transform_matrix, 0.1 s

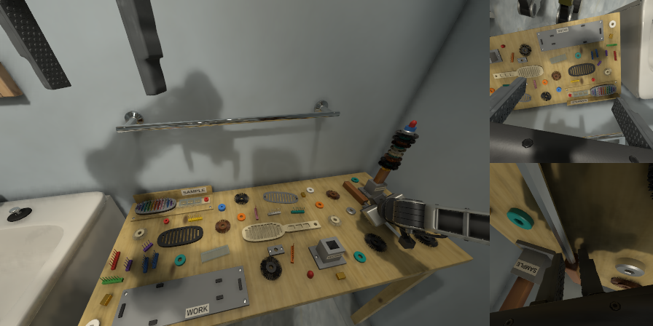R 602 -326 783, 72 -10 -68, -36 79 -50, 18. L 277 199 1220, 0 0 -100, 0 100 0, 110. Base. Camera 125 19 1247, 80 17 -58, 21 -98 0
right matrix: -0.588 -0.364 0.722 0.602 -0.610 0.786 -0.101 -0.326 -0.531 -0.500 -0.684 0.783; gripper: 0.018
left matrix: -1.000 -0.001 0.001 0.277 -0.001 1.000 -0.001 0.199 -0.001 -0.001 -1.000 1.220; gripper: 0.110
base: 0.000 0.000 0.000

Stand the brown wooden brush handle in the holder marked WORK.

right matrix: -0.591 -0.362 0.721 0.603 -0.609 0.786 -0.104 -0.327 -0.529 -0.501 -0.685 0.781; gripper: 0.012
left matrix: -1.000 -0.001 0.001 0.278 -0.001 1.000 0.000 0.199 -0.001 0.000 -1.000 1.220
